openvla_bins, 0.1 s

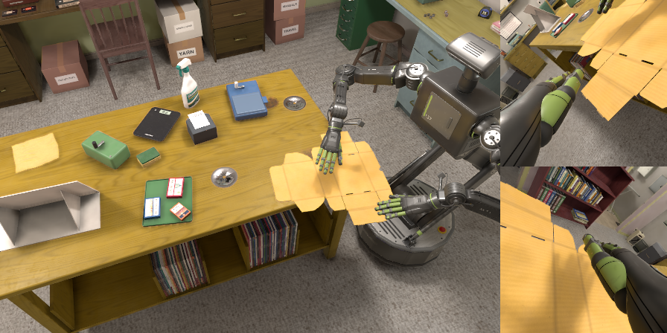R 357 -21 1717, -4 77 64, -31 60 -74, 28, tips 56 104 74, 27 141 101, 4 153 102, -17 145 97, -39 123 85. L 588 186 1510, -12 63 77, 98 19 -1, 30, tips 55 -104 75, 27 -144 97, 4 -153 102, -17 -145 97, -40 -122 85. Base. Camera 2125, -3 -65 -76

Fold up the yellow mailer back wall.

128 128 128 128 128 128 77 128 128 128 128 128 128 128 128 128 128 128 128 128 128 128 128 128 128 128 128 128 78 128 128 128 128 128 128 128 128 128 128 128 128 128 128 128 126 147 119
